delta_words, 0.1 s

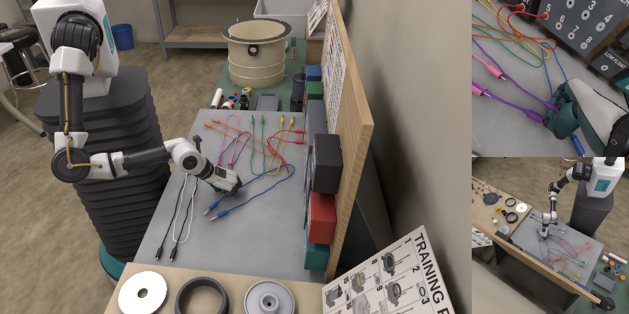R -69 798 774, 0 99 14, 100 0 -1, 0, tips 17 36 105, 18 58 107, 7 44 66, -10 40 59, -21 40 53. Base. Camera 1583, -3 64 77, 100 5 0

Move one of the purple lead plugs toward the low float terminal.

R up 1 near 1 tipaway 0t503517490i504482488m500500498r500501499l500501499 B500500500
